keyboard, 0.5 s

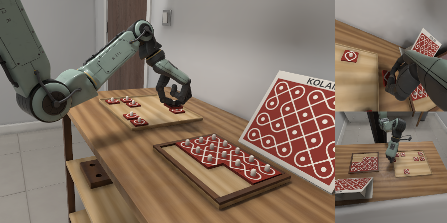R 39 259 855, 0 100 0, 100 0 1, 0, tips 22 42 128, 25 68 130, 8 54 76, -13 52 68. Base. Camera 340, 2 31 95, 100 -7 0

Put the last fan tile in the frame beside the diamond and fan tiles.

> d40 f4 s108
